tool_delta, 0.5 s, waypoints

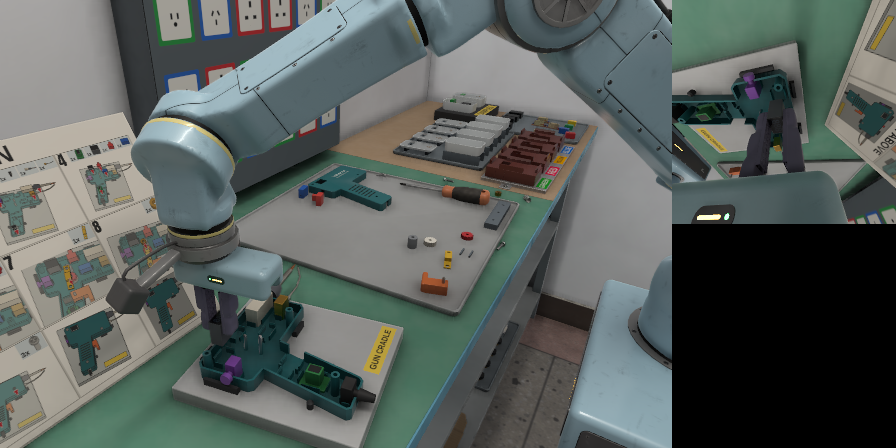R -128 335 418, 0 100 0, -94 0 34, 14. Base. Camera 414, 1 46 89, 100 -1 0

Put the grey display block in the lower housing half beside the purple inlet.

R501499521500501500495
